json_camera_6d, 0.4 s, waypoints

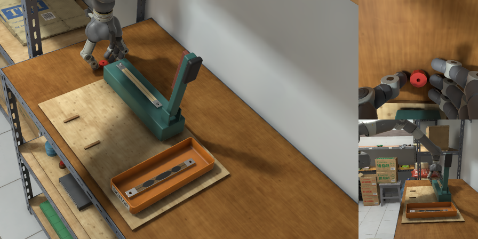R -253 -195 1627, -11 69 71, 81 -35 47, 39, tips 0 -32 176, 30 30 178, 0 30 178, -30 30 178. Base. Camera 1086, 11 -69 -72
{"arm": {"position": [-0.253, -0.195, 1.627], "rotation": [-0.575, -0.630, 0.522, 0.811, -0.353, 0.467], "gripper": 0.039, "thumb": [0.000, -0.032, 0.176], "index": [0.030, 0.030, 0.178], "middle": [0.000, 0.030, 0.178], "ring": [-0.030, 0.030, 0.178]}, "base": [0.000, 0.000, 0.000]}

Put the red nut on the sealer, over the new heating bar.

{"arm": {"position": [-0.253, -0.196, 1.627], "rotation": [-0.575, -0.630, 0.522, 0.811, -0.354, 0.466], "gripper": 0.026, "thumb": [0.000, -0.027, 0.176], "index": [0.030, 0.023, 0.178], "middle": [0.000, 0.023, 0.178], "ring": [-0.030, 0.023, 0.178]}, "base": [0.000, 0.000, 0.000]}
